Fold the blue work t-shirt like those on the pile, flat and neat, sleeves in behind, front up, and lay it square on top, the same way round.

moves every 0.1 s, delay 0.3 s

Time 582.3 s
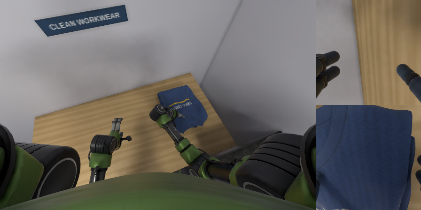C562 R532710327521598507407522470126t500425646i512574647m488574647e556656249 L450676302496561579503579439079t500549646i512453646m488453647e446636183 E500562

R509498503
R508498502
R508498502
R507498502
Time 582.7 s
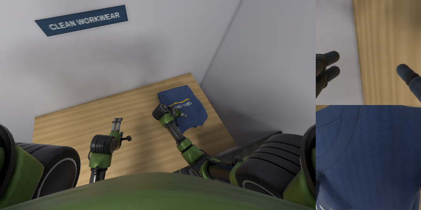C562 R536710328521598507407522470126t500425646i512574647m488574647e557656248 L450676302496561579503579439079t500549646i512453646m488453647e446636183 E500562

R505498501
hold
R501499500i500499501m500498501
hold
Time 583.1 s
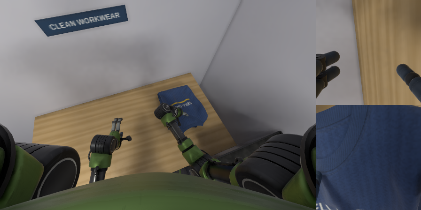C562 R539709329521598506407522470126t500425646i512575646m488575646e557656248 L450676302496561579503579439079t500549646i512453646m488453647e446636183 E500562

Ri500498501
hold
hold
Ri500498501m500498501
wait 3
Rm500498500
hold
hold
R499500499500500499500
R496500498
R492500497i500498500
R490500496i500499500m500501500
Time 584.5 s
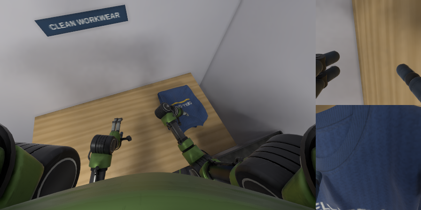C562 R539709329521598507407522470126t500425646i512574647m488573646e557656248 L450676302496561579503579439079t500549646i512453646m488453647e446636183 E500562

R488499495i500501500
R487498494
R486496494501500500500i500501500
R485492494
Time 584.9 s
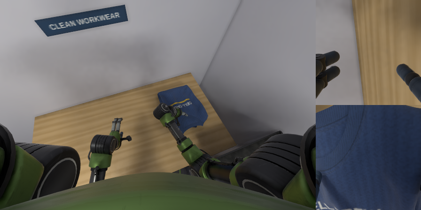C562 R537709329522597507407523470126t500425646i512572647m488573647e557656248 L450676302496561579503579439079t500549646i512453646m488453647e446636183 E500562

R487489495
R489487496
R493486497499500502500
R495485497498500503500
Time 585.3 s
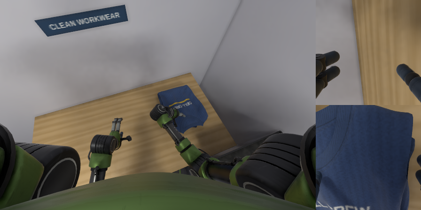C562 R532708327522597507407523470126t500425646i512574647m488574646e556656249 L450676302496561579503579439079t500549646i512453646m488453647e446636183 E500562

R497484498498500505500
R497484498498500505500
R498484498498500506500
R498485498498500506500
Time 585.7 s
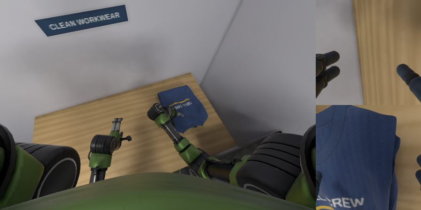C562 R529703326520598507407521470126t500425646i512574647m488574646e555656249 L450676302496561579503579439079t500549646i512453646m488453647e446636183 E500562

R498486499498500506500
R498487499499500506500
R498488499499500505500
R498489498499500505500
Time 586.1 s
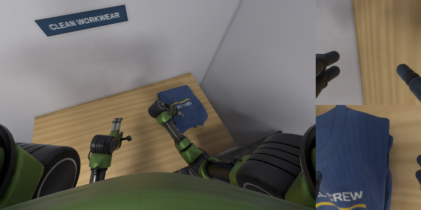C562 R528698325514599504406515470126t500425646i512574647m488574646e556656249 L450676302496561579503579439079t500549646i512453646m488453647e446636183 E500562

R498491498498500505500
R499492499498500505500
R499495500499500504500
R500497500
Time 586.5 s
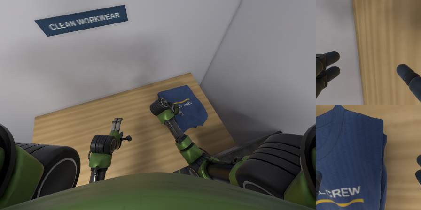C562 R527694325507600503405508469126t500425646i512574647m488574646e556656249 L450676302496561579503579439079t500549646i512453646m488453647e446636183 E500562

hold
hold
R507496501t500501501i500499500m500499501
R514493503500500501500t500506502i500495501m500495502
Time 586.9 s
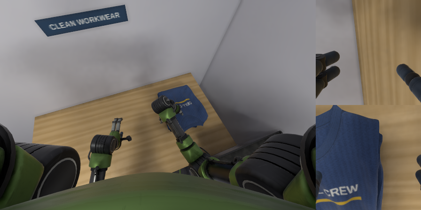C562 R526692325503600501405503469126t500425646i512574647m488574646e556656249 L450676302496561579503579439079t500549646i512453646m488453647e446636183 E500562

R522489505499501501500t500503500i500497500m500497500
R525488505499501502500t500508503i500495502m500494502
R528487506t500499499i500500499m500500499
R530487506500501501500t500503501i500498501m500498501
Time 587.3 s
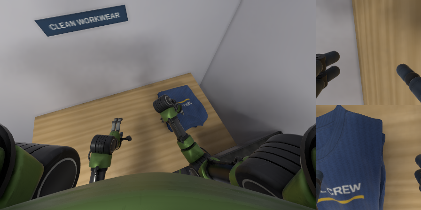C562 R529690325502600501405502469126t500428647i512571648m488572648e556656249 L450676302496561579503579439079t500549646i512453646m488453647e446636183 E500562

R533486507499501501500t500514503i500489503m500489503
R535486507499502502500t500501498i500498499m500498499
R537487508i500501498
R539488508500502502500t500495496i500504497m500503497
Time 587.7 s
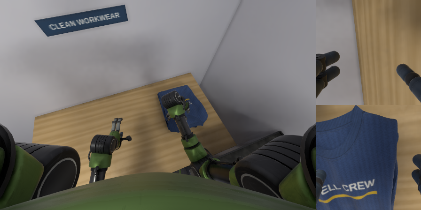C562 R539686328500600500404500470120t500431647i512568648m488569648e557656248 L450676302496561579503579439079t500549646i512453646m488453647e446636183 E500562

R541489509t500501498i500500498m500499498
R543491509500502502500t500504499i500497499m500497499
R545492509499502502500t500505500i500496500m500496500
R546493509499503502500t500506500i500495500m500495500
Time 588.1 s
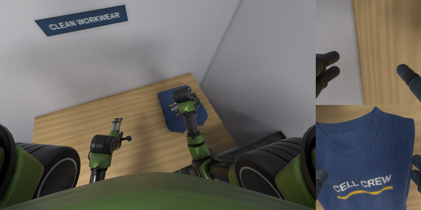C562 R551682331497600499404497472116t500433646i512566647m488566647e558656249 L450676302496561579503579439079t500549646i512453646m488453647e446636183 E500562

R547493509i500495500m500495500
R548494509500503501500t500505500i500495500m500495500
R548495509500503501500i500498500m500498500
R549495509500503502500t500512501i500492501m500492501
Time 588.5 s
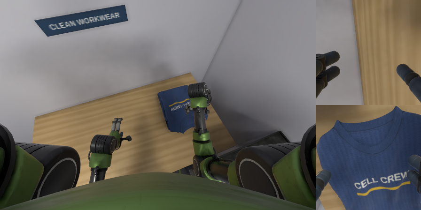C562 R564679334494600498403494475106t500438645i512562647m488562647e559656251 L450676302496561579503579439079t500549646i512453646m488453647e446636183 E500562

R548496509500503502500t500502500i500497500m500496500
R548497509500503502500t500507501i500495501m500494501
R547498509500503501500t500514499i500489500m500488500
R546498509500503501500t500500499i500497500m500498500
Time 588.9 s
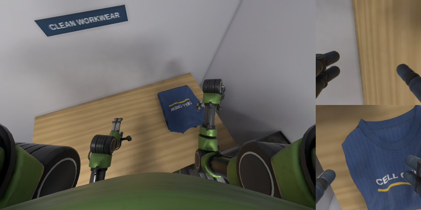C562 R583677338491600498403491478091t500447646i512555647m488555647e561655256 L450676302496561579503579439079t500549646i512453646m488453647e446636183 E500562

R544499508500503501500t500500499i500498500m500498500
R542499508500503501500t500493500i500502499m500503499
R540500508500503500500
R538500508500503500500t500498500i500500499
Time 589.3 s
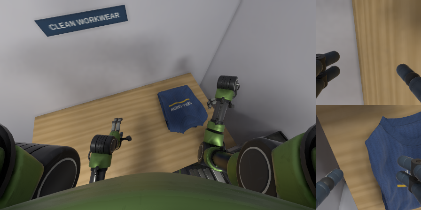C562 R597677341489599498402489481074t500456645i512548647m488547647e565654263 L450676302496561579503579439079t500549646i512453646m488453647e446636183 E500562

R535500507500503500500
R533501506500503501500t500501500i500499500m500499500
R530501506500503501500
R528501506501503501500t500502500i500498500
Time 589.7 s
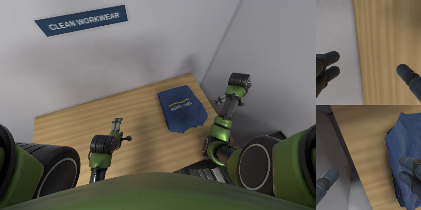C562 R613677344487599498402487485083t500449645i512550646m488549646e570652269 L450676302496561579503579439079t500549646i512453646m488453647e445636183 E500562

R525501505501503500500t500501500i500499500
R522501504
R514500502
R507499501
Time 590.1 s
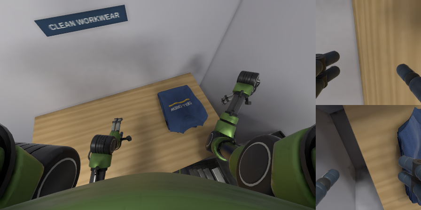C563 R623678347486599498402486489081t500451645i512548646m488549646e576650274 L450676302496561579503579439079t500549646i512453646m488453647e445636183 E500562

hold
hold
hold
hold
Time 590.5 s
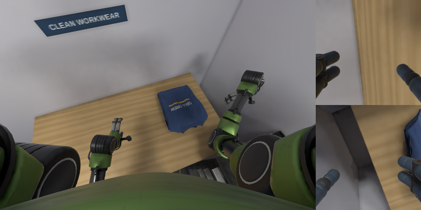C563 R628678348486599499402486490081t500451645i512548646m488549646e578648276 L450676302496561579503579439079t500549646i512453646m488453647e445636183 E500562

hold
R499499498
hold
hold
R499499499
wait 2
R496499499500500499500
R492499499500499498500
R488500498
R486500498500498497500
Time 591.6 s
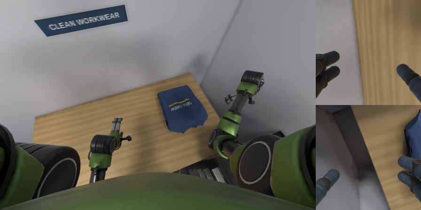C563 R628678348486599499401486490081t500451645i512548646m488549646e578649276 L450676302496561579503579439079t500549646i512453646m488453647e445636183 E500562

R485501498500498497500
R484502499500497497500
R484504498500497497500
R483504499501497496500
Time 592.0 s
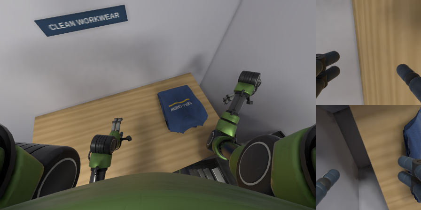C563 R625678348488599499401488489081t500451645i512548646m488549646e576649274 L450676302496561579503579439079t500549646i512453646m488453647e445636183 E500562

R482506498501497496500
R481507499501497496500t500499500i500501500
R481508499501497497500
R481509499500496497500
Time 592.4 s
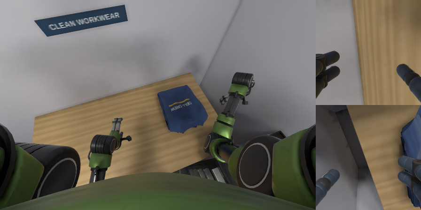C563 R620679347493600499401492486081t500451645i512548646m488549646e573651272 L450676302496561579503579439079t500549646i512453646m488453647e445636183 E500562

R481510498500496498500
R481511498500496498500m500501500
R481512499501497498500
R481512499501497499500
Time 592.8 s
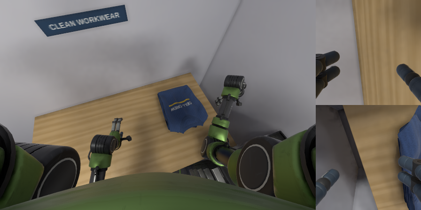C562 R613682347497600499402497482081t500450645i512549646m488549646e569653268 L450676302496561579503579439079t500549646i512453646m488453647e445636183 E500562

R481513499501497499500
R482513499500496500500t500499500i500501500
R482515499500496500500
R482517500500496500500
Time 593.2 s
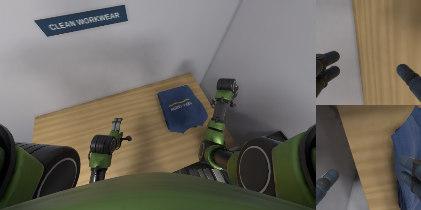C562 R607687347499600499403499478082t500450645i512549646m488549646e566654264 L450676302496561579503579439079t500549646i512453646m488453647e445636183 E500562

R483519500500497500500
R485520499500497500500
R489520499
R492520499
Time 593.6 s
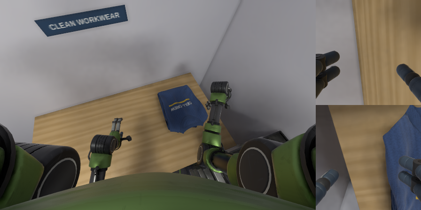C562 R601692347500600500404500473083t500449645i512549646m488549646e564655261 L450676302496561579503579439079t500549646i512453646m488453647e446636183 E500562

R494521498
R496521498
R496520497
R496518498
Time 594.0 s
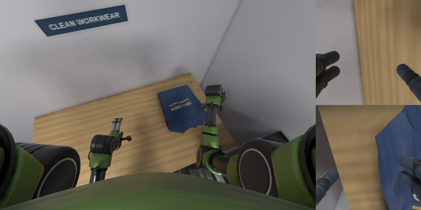C562 R597699347500600499404500471083t500449645i512549646m488549646e563655259 L450676302496561579503579439079t500549646i512453646m488453647e446636183 E500562

R495515497
R495513498
hold
R498504499
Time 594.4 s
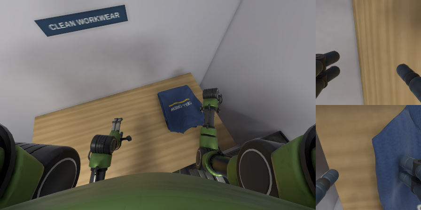C562 R595706347500600499404500471083t500449645i512549646m488549646e563655257 L450676302496561579503579439079t500549646i512453646m488453647e446636183 E500562

hold
hold
hold
hold
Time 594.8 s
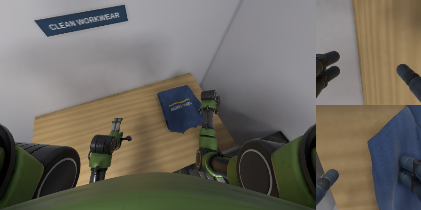C562 R594709346500600499404500471083t500449645i512549646m488549646e562655257 L450676302496561579503579439079t500549646i512453646m488453647e446636183 E500562

hold
hold
R501500500m500501500
hold
hold
Ri500501501m500501501
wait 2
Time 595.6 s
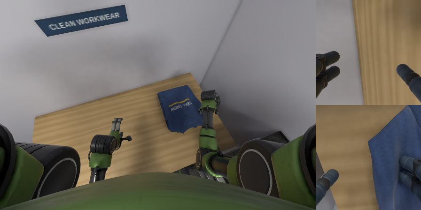C562 R594710346500600499404500471083t500449645i512550646m488550646e562655257 L450676302496561579503579439079t500549646i512453646m488453647e446636183 E500562

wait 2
R500497499500499500500
R500494499
R500490499i500499499m500500499
R500488499
R500486499501500500500
R500485499
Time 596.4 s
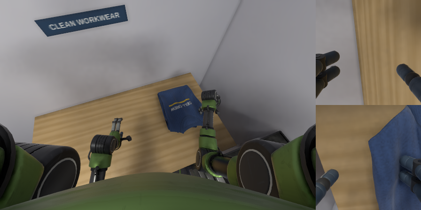C562 R594709346500600499405499470084t500449645i512551647m488550647e562655257 L450676302496561579503579439079t500549646i512453646m488453647e446636183 E500562

R501484499
R502484500
R503484501
R504485501
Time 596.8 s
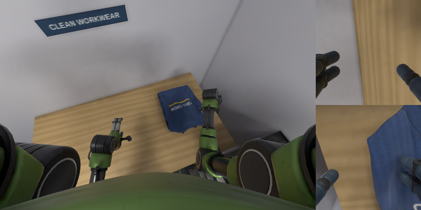C562 R594704346500600500405500470083t500449645i512549646m488550646e562655256 L450676302496561579503579439079t500549646i512453646m488453647e446636183 E500562

R504487501
R503490501
R502494500
hold
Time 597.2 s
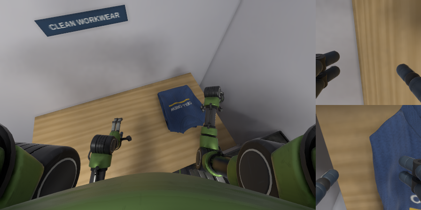C562 R595699347500600500405500470083t500449645i512549646m488550646e563655257 L450676302496561579503579439079t500549646i512453646m488453647e446636183 E500562

hold
R500499499
hold
R501498499m500499500
R504494500
R509489500500501500500
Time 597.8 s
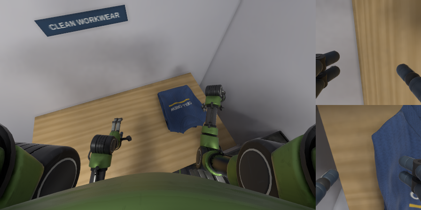C562 R596697347500600500405500470083t500449645i512549646m488550646e563655258 L450676302496561579503579439079t500549646i512453646m488453647e446636183 E500562

R514484500500502501500
R517481500499503502500
R520478501499504502500
R523477501499505502500
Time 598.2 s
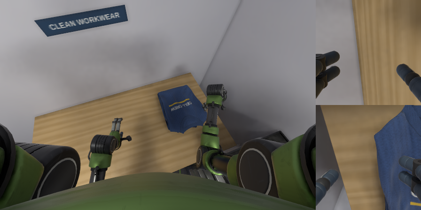C562 R598695347500600500405500470083t500449645i512549646m488550646e563655259 L450676302496561579503579439079t500549646i512453646m488453647e446636183 E500562

R525478501499505502500
R527479500499505503500
R529480500499505503500
R529481500499506504500
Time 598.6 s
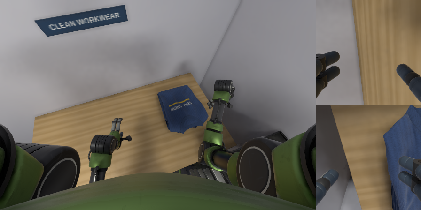C562 R605687348497600499403497475083t500449645i512549646m488550646e566654263 L450676302496561579503579439079t500549646i512453646m488453647e446636183 E500562

R529482500500506504500
R529484499500506504500
R527486499500505503500
R525488499499504503500
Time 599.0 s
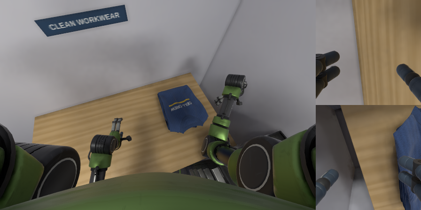C562 R615681348493600498402492481083t500449645i512549646m488550646e570652269 L450676302496561579503579439079t500549646i512453646m488453647e446636183 E500562

R522491499499504502500
R518493499500503502500
R512496499
R505497499500501501500
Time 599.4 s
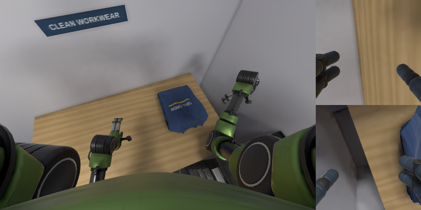C562 R624676348488599498402488487083t500449645i512549646m488550646e575650274 L450676302496561579503579439079t500549646i512453646m488453647e445636183 E500562

hold
hold
hold
hold
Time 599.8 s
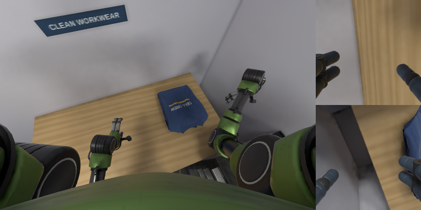C563 R628675348486599499402486489083t500449645i512549646m488550646e578648277 L450676302496561579503579439079t500549646i512453646m488453647e445636183 E500562

hold
hold
hold
hold
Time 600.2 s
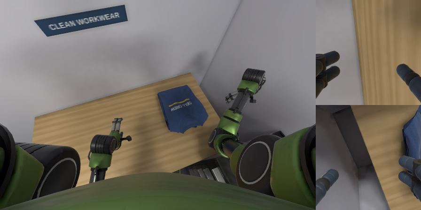C563 R628675348486599498401486490083t500449645i512549646m488550646e579648277 L450676302496561579503579439079t500549646i512453646m488453647e445636183 E500562

hold
hold
hold
hold
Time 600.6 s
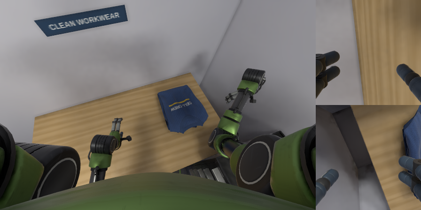C563 R628675348486599498401486490083t500449645i512549646m488550646e579648277 L450676302496561579503579439079t500549646i512453646m488453647e445636183 E500562

done
